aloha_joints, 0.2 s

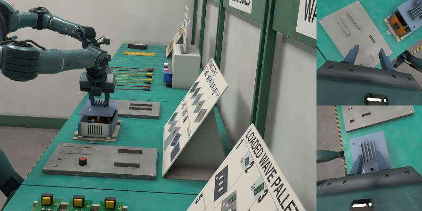R joints 84 30 -92 95 -79 55 -30, 472 14 100, 0 56 -83, 100 -1 0, 38. L joints 85 80 -93 120 -90 49 -8, 448 272 114, 40 -41 -82, -71 -70 0, 60. Torso joints 331. Base. Camera 674 -1444 508, 0 96 -27, 100 2 5
[1.484, 1.404, -1.621, 2.088, -1.573, 0.851, -0.138, 0.54, 1.470, 0.523, -1.607, 1.654, -1.375, 0.955, -0.532, 0.35, 0.331, 0.000, 0.000, 0.000]

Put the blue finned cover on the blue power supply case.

[1.484, 1.405, -1.621, 2.088, -1.573, 0.851, -0.138, 0.54, 1.457, 0.522, -1.612, 1.649, -1.382, 0.945, -0.538, 0.26, 0.331, 0.000, 0.000, 0.000]
